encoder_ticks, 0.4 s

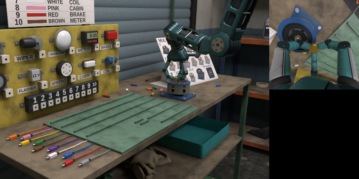R joints 13 12 93 -37 -90 -114, 443 -153 96, 0 1 -100, -10 100 1, 23, tips 0 -20 135, 17 10 136, -17 10 136. Torso joints 837. Base. Camera -205 1055 414, 57 -78 -26, -80 -60 1
2200,2182,3106,1626,1027,754,23,0,-20,135,17,10,136,-17,10,136,837,0,0,2048

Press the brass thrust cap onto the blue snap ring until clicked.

2266,2248,3005,1619,1057,778,8,0,-8,128,-1,-1,121,1,-1,121,837,0,0,2048
